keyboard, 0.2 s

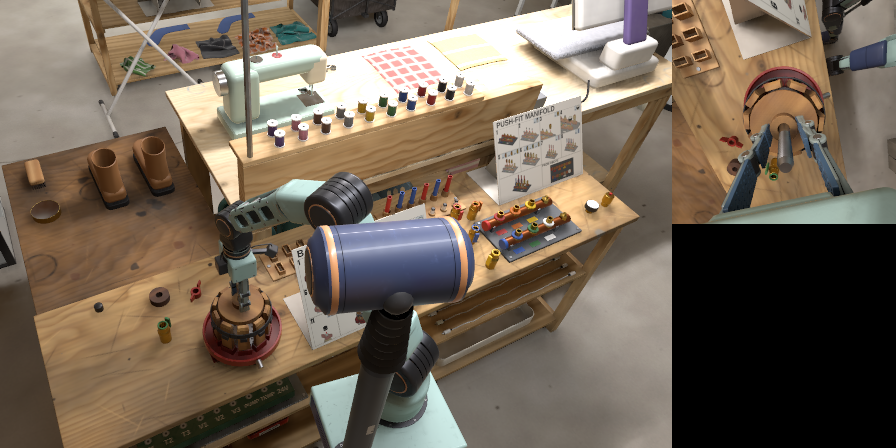R -147 1188 855, 0 100 -1, 46 -1 -89, 43. Base. Camera 1378, 6 72 69, 100 -8 0

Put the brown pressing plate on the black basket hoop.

> a1 f2 x11
